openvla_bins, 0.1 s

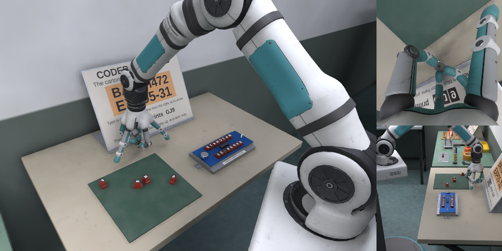R -175 67 923, -6 83 55, -66 -45 60, 21, tips 0 -18 132, 103 -33 138, 11 15 132, -11 15 132, -101 -33 138. Camera 604, 6 -84 -55

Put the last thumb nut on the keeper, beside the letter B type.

139 119 125 128 134 132 10 128 129 128 126 128 129 127 127 127 129 128 128 128 128 128
